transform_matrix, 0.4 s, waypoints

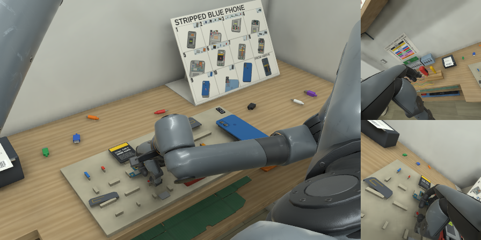R 495 -190 30, -1 0 -100, 80 -60 0, 5, tips 17 31 108, 25 61 109, 6 44 75, -13 40 66. L 517 194 447, 0 0 -100, -100 0 0, 96, tips 17 13 122, 29 -106 123, 6 -107 125, -18 -107 121. Base. Camera 125 413 662, 36 -76 -55, -90 -43 1
right matrix: 0.601 0.799 -0.010 0.495 0.799 -0.601 -0.005 -0.190 -0.009 -0.005 -1.000 0.030; gripper: 0.005; thumb: 0.017 0.031 0.108; index: 0.025 0.061 0.109; middle: 0.006 0.044 0.075; ring: -0.013 0.040 0.066
left matrix: 0.000 -1.000 0.000 0.517 -1.000 0.000 0.000 0.194 0.000 0.000 -1.000 0.447; gripper: 0.096; thumb: 0.017 0.013 0.122; index: 0.029 -0.106 0.123; middle: 0.006 -0.107 0.125; ring: -0.018 -0.107 0.121
base: 0.000 0.000 0.000

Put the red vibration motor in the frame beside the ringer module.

right matrix: 0.601 0.799 -0.009 0.495 0.799 -0.601 -0.005 -0.191 -0.009 -0.005 -1.000 0.022; gripper: 0.004; thumb: 0.017 0.032 0.108; index: 0.025 0.060 0.109
left matrix: 0.000 -1.000 0.000 0.517 -1.000 0.000 -0.001 0.194 0.001 0.000 -1.000 0.447
